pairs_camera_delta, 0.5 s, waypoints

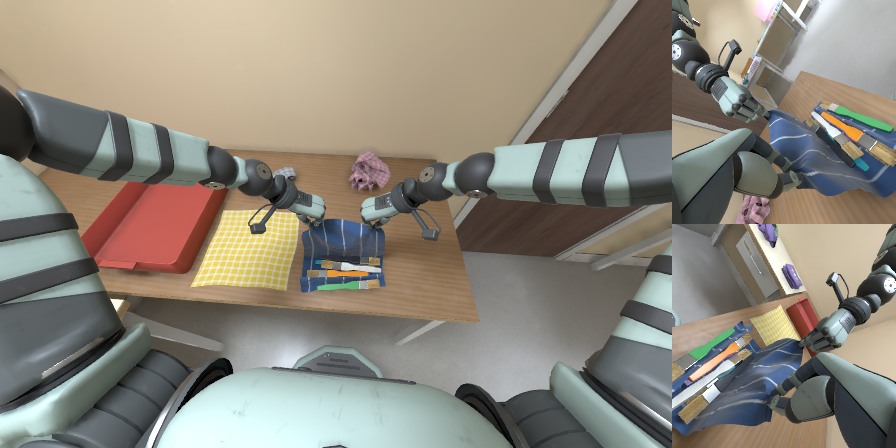R 90 6 566, 1 43 90, -100 -5 4, 0, tips 13 32 105, 15 42 105, 5 38 52, -8 36 47. L -56 -1 577, 2 43 90, -100 1 1, 0, tips 14 -30 105, 15 -42 105, 5 -38 53, -9 -37 47. Base. Head 5 55. Camera 640, 0 -57 -82

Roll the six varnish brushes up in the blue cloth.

R: position x=+2 y=-8 z=+37 rotation rx=-3.0 ry=+0.0 rz=+0.6 grip=+1 thumb thumb_x=+2 thumb_y=+18 thumb_z=-7 index index_x=+3 index_y=-17 index_z=-8 middle middle_x=+0 middle_y=+0 middle_z=+0 ring ring_x=+0 ring_y=-1 ring_z=+0 | L: position x=+2 y=-9 z=+36 rotation rx=-3.0 ry=+0.0 rz=+0.0 grip=+1 thumb thumb_x=+1 thumb_y=-20 thumb_z=-8 index index_x=+3 index_y=+17 index_z=-8 middle middle_x=+0 middle_y=+0 middle_z=+0 ring ring_x=+0 ring_y=+0 ring_z=+0
